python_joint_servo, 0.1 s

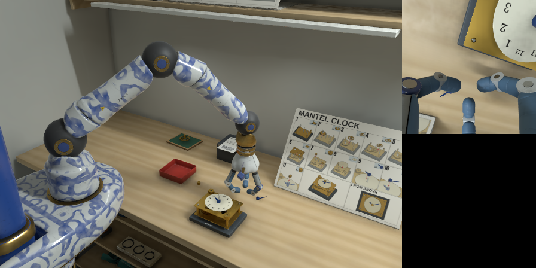R joints 43 47 -2 88 2 44 -124, 436 -370 66, 0 -2 -100, 19 98 -2, 25, tips 0 -21 132, 18 10 133, -18 10 132. Torso joints 558. Base. Camera -446 -791 766, 74 50 -45, 56 -83 0
arm.servo_j([0.749, 0.819, -0.037, 1.544, 0.026, 0.764, -2.173])
arm.gripper.move(0.025)
arm.move_thumb(0.000, -0.021, 0.132)
arm.move_index(0.018, 0.010, 0.133)
arm.move_middle(-0.018, 0.010, 0.132)
torso.move(0.558)
base.move(0.000, 0.000, 0.000)

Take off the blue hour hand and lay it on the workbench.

arm.servo_j([0.744, 0.686, -0.097, 1.732, 0.081, 0.726, -2.110])
arm.gripper.move(0.026)
arm.move_thumb(0.000, -0.020, 0.132)
arm.move_index(0.017, 0.010, 0.132)
